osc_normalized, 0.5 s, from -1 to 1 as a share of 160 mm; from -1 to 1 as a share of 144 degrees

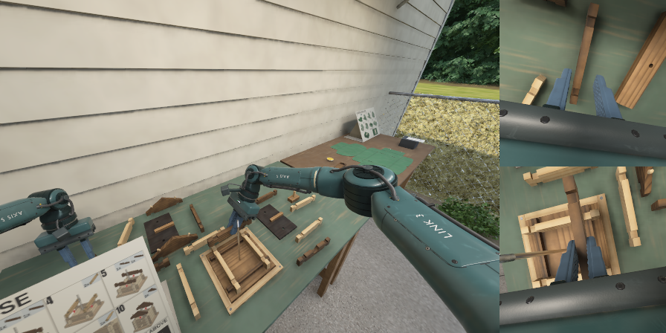R 518 3 129, -26 44 -86, 87 50 -1, 13. L 491 476 87, -23 -12 -97, -49 87 0, 32. Base. Head -7 30. Camera 119 -11 601, 86 -10 -50, -12 -99 0

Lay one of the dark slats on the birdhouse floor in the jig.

[0.018, 0.030, -0.291, 0.000, 0.000, 0.000, 1.00, 0.000, 0.000, 0.000, 0.000, 0.000, 0.000, 0.42, 0.000, 0.000, 0.000, 0.000, 0.000]
